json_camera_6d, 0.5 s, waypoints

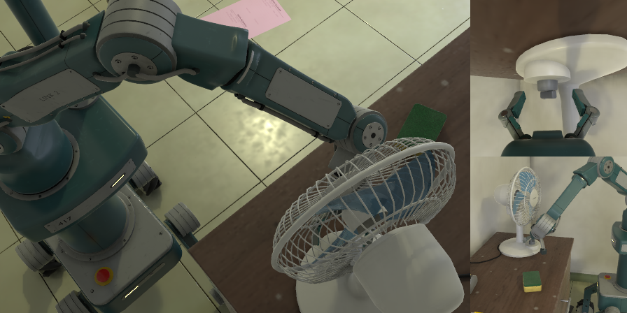R 174 151 861, -8 96 26, 97 13 -18, 70. Camera 1699, -10 -47 -88
{"arm": {"position": [0.174, 0.151, 0.861], "rotation": [0.209, -0.236, 0.949, 0.975, 0.132, -0.181], "gripper": 0.070}}

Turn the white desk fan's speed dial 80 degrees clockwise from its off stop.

{"arm": {"position": [0.162, 0.038, 0.842], "rotation": [0.036, -0.454, 0.890, 0.997, -0.051, -0.066], "gripper": 0.070}}
